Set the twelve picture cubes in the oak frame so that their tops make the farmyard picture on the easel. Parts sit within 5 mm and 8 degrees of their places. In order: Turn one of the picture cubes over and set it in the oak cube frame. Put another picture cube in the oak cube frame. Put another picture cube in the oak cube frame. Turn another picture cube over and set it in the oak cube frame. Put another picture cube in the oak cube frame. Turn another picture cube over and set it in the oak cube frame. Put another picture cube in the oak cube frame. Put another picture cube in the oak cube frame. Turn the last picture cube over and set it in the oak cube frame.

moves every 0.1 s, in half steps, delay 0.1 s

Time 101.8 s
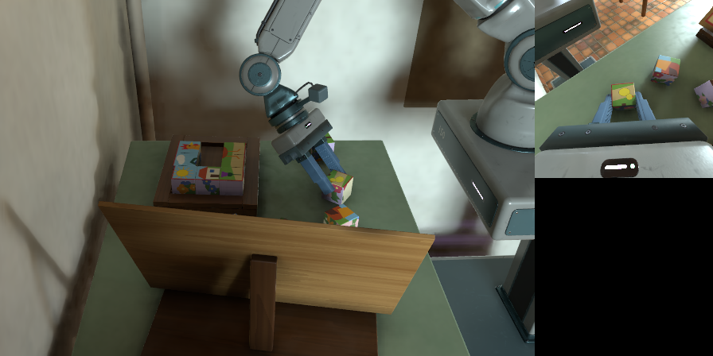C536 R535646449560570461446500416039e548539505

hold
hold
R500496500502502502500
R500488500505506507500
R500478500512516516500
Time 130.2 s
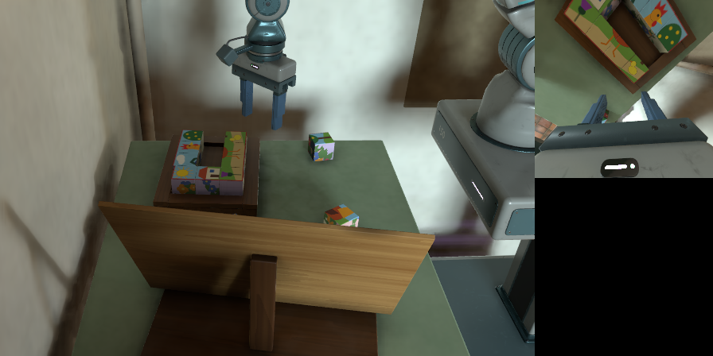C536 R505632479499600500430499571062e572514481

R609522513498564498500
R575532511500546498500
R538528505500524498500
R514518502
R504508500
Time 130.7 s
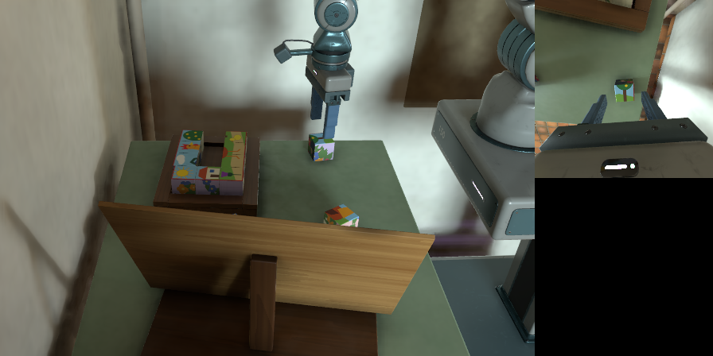C536 R531637482500600500476500597062e584507479

R500502500500500500500
hold
hold
R500508502
R502516502500502500500
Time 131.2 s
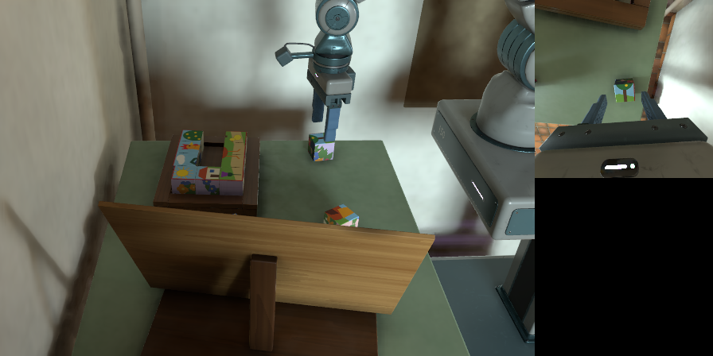C536 R531638482500600500476500597062e583508479

R502528502
R500534500
R500530500
R500518500
R500508500
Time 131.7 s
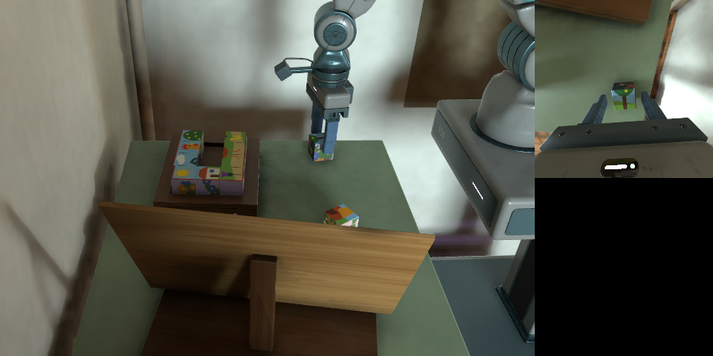C536 R531646482500600500477500597062e577511479

hold
hold
hold
R500500500500500500460
R500500500500500500460
R500500500500500500460
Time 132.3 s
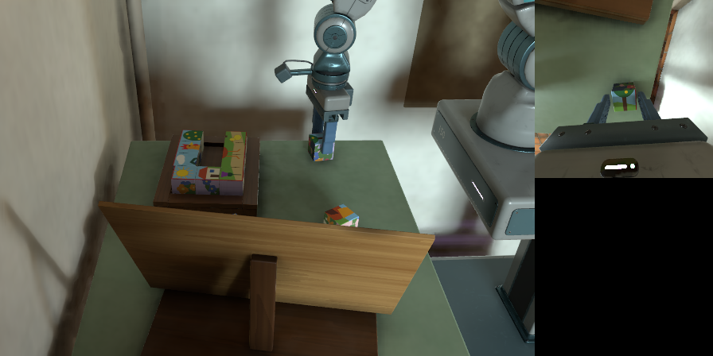C536 R531646482500600500477500597039e576511479

R500500500500500500490
R500496500500500500490
R500488500500500500490
R496466500
R486442498500502498500
R464430496500506496500
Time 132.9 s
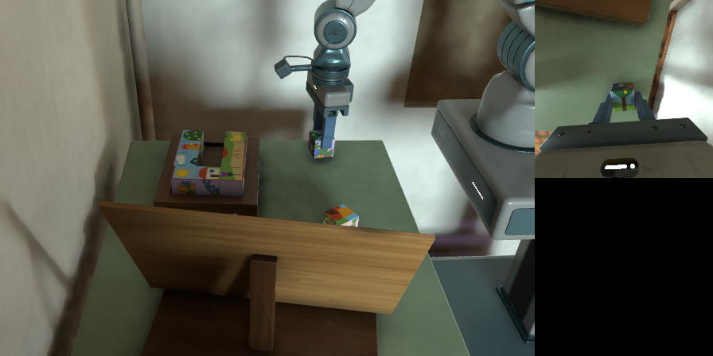C536 R531643482500600500477500597039e579510479

R433432490501510492500
R403450486501512490500
R381476483501516488500
R371492480501518488500
R369500480501518490500
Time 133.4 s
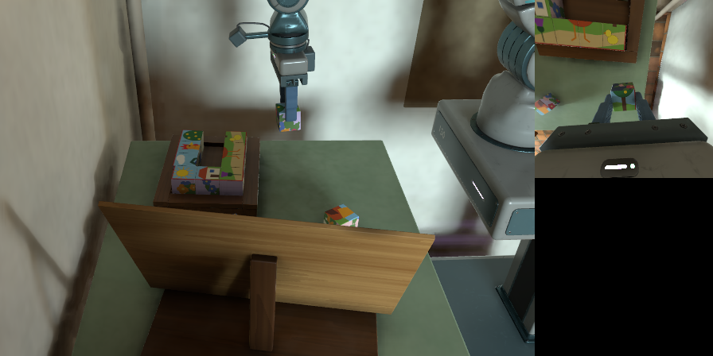C536 R510628479508600501487500599039e573513477

R379500481501516490500
R397500483501514492500
R425500489500510496500
R456500495498506498500
R482500498
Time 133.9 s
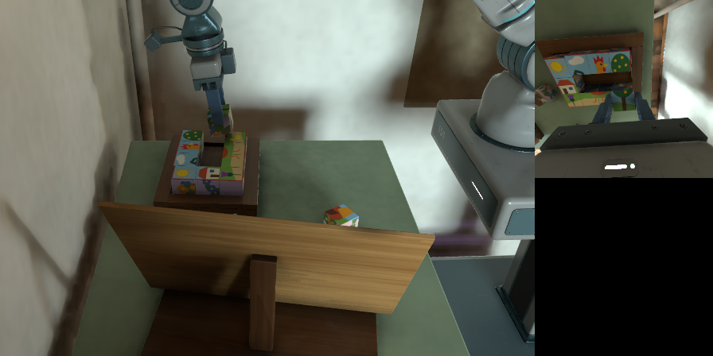C536 R481628474517599500501499600039e551532473

R494500499
hold
hold
hold
R500502500
R500506500502500500500
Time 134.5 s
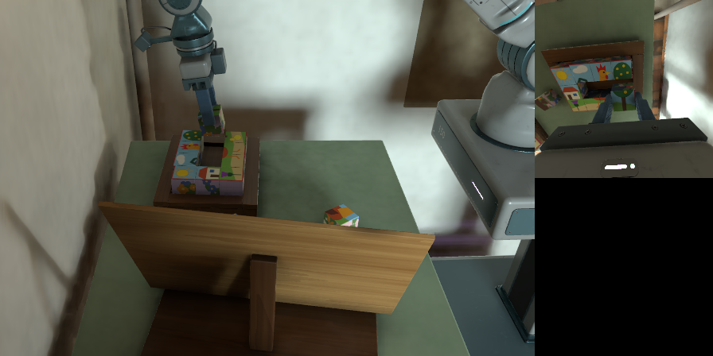C536 R478628474517598499502500600039e549534474

R500510500
R500512500
R500512500
R500510500
R500506500
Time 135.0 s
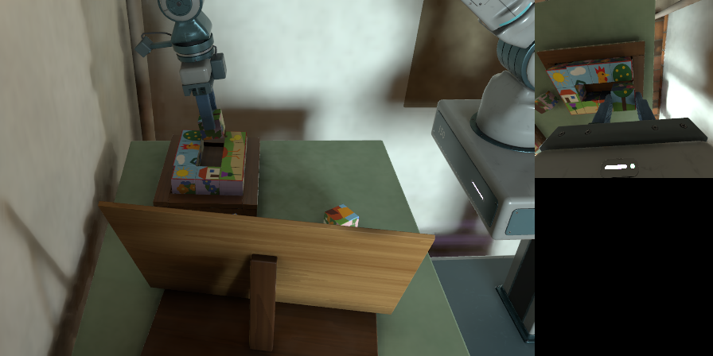C536 R478631474517598500502499600039e548535473

R498504500
R496502500500500502500
R496502500501500506500
R500502500501500512500
R502506500500500516500
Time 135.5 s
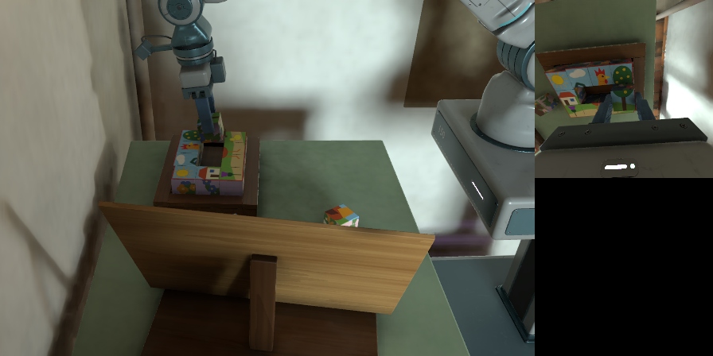C536 R478632474516599500502499600039e548535473

R502508500500500516500
R502508500500500514500e517482490
R502508500501500510500
R502510500501500506500
R500512500500500504500
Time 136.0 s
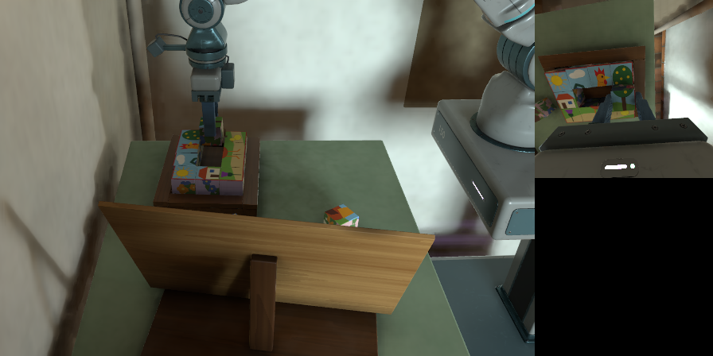C536 R478634474502600501502499600039e553530472

R500510500
R500510500500500502500
R498512500
R498512500
R498512502
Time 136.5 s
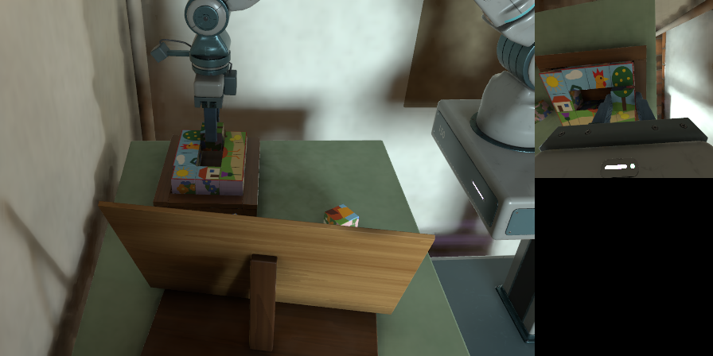C536 R479637474501600501502499600039e553530472

R498512502
R498512502
R500512502
R500510504
R499506506
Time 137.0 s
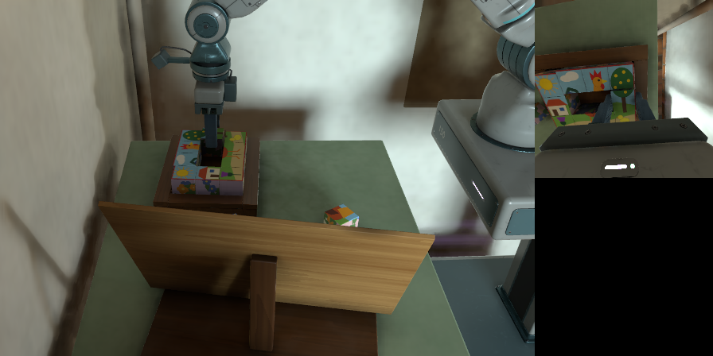C536 R479641474501600501502499600039e551532472

R499504506
hold
R498502500
hold
hold
R498500500500500500523
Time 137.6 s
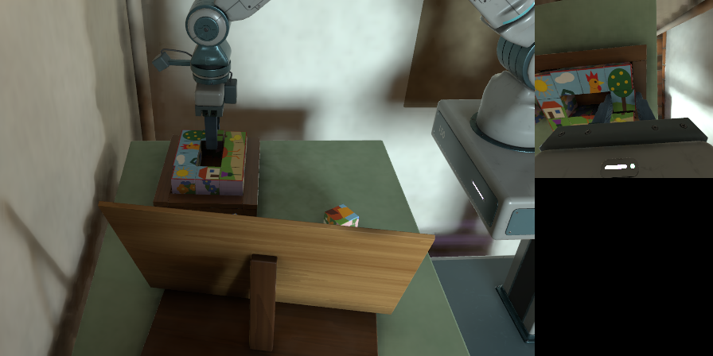C536 R479642475501600501502499600039e551532472

hold
hold
hold
R502498500
R502488500
R504478497500502500500
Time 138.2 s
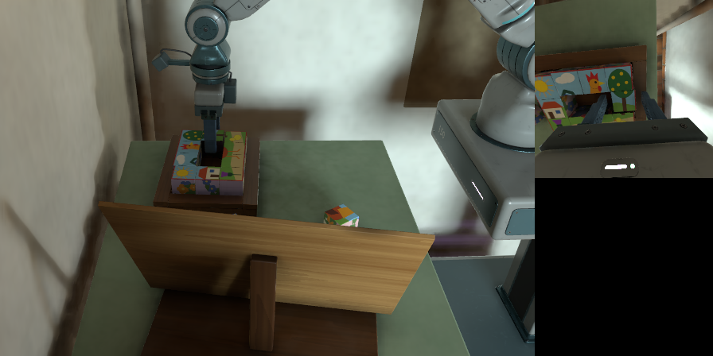C536 R479641475501600501502499600062e551532472

R518472482500510500500
R539472464500520500500
R564482439500532500500
R584494422500542500500
R596500409498546500500
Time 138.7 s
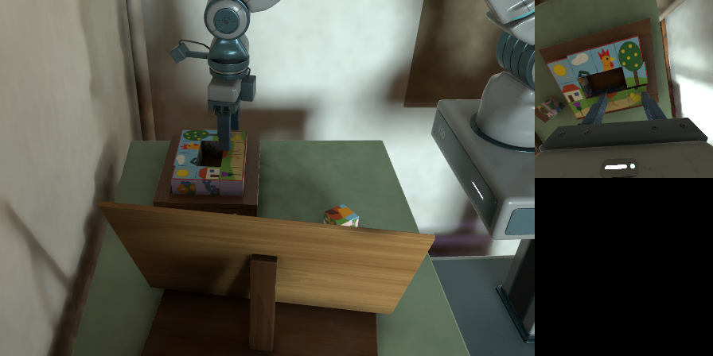C536 R489636465501600501521499598062e559525467

R602500406498550500500
R602500404498552500500
R602502404500550500500
R600502405500550500500
R596500409498548500500
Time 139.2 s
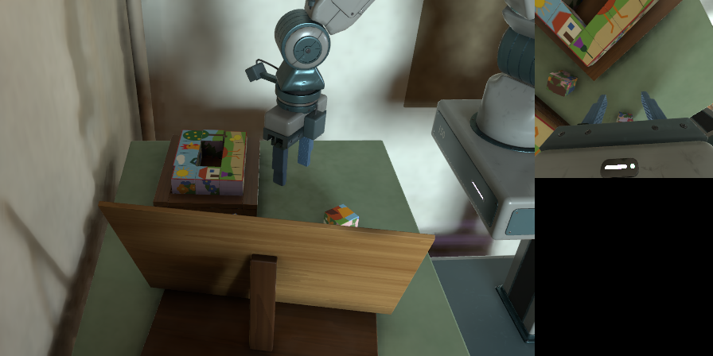C536 R517636439500600501563500577062e577516454

R582504425498540500500
R561508443500532500500
R536514466500518498500
R516516486500508500500
R502510496
